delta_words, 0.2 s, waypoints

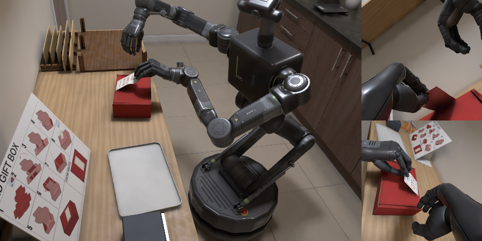R -158 686 1318, -4 99 -12, -39 -13 -91, 28, tips 15 24 125, 21 67 125, 4 68 125, -13 68 122, -28 71 109. L -133 718 1172, -88 47 -7, 47 88 4, 0, tips 16 -40 124, 21 -50 126, 4 -51 125, -12 -46 120, -27 -49 109. Base. Camera 853, 5 63 77, 100 -7 0

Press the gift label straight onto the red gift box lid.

R left 11 down 9 near 37 tipaway 5 ccw 5 tipright 3 close 18t500510500i500490500m500489500r500493500l500489500 L right 9 down 12 away 1 tipright 2t505483494i499512495m500507496r500499500l500500500 B500500500
